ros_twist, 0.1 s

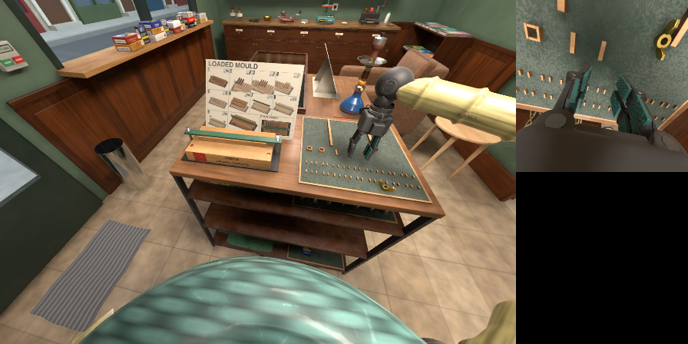R 658 -301 66, -10 1 -99, -11 -99 1, 44. Camera 129 10 492, 66 9 -74, 13 -99 0

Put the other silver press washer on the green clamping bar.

twist: {linear: {x: 0.105, y: 0.030, z: -0.026}, angular: {x: -0.05, y: -0.20, z: 0.06}}
gripper: {position: 0.044}
